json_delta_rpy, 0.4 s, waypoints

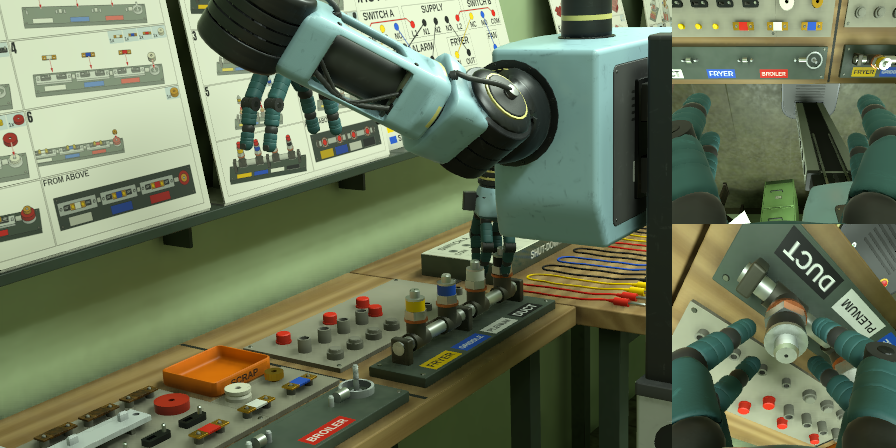R 374 -314 86, 6 6 -100, -67 75 0, 43, tips 18 -29 131, 19 30 131, -19 29 131, -19 -29 131. L 359 202 388, 0 0 -100, 0 -100 0, 112, tips 19 66 131, 19 -66 131, -19 -66 131, -19 66 131. Base. Camera -544 1279 597, 60 -77 -23, -79 -60 -5

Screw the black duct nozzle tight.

{"right": {"position": {"x": -0.6, "y": 0.9, "z": -0.2}, "rotation": {"roll": 0.0, "pitch": 0.0, "yaw": 3.8}, "grip": 0.31, "thumb": {"thumb_x": 0.0, "thumb_y": 6.0, "thumb_z": 0.0}, "index": {"index_x": 0.0, "index_y": -6.0, "index_z": 0.0}, "middle": {"middle_x": 0.0, "middle_y": -5.0, "middle_z": 0.0}, "ring": {"ring_x": 0.0, "ring_y": 6.0, "ring_z": 0.0}}, "left": {"position": {"x": 0.0, "y": -0.2, "z": 0.1}, "rotation": {"roll": 0.0, "pitch": -0.1, "yaw": 0.0}}}
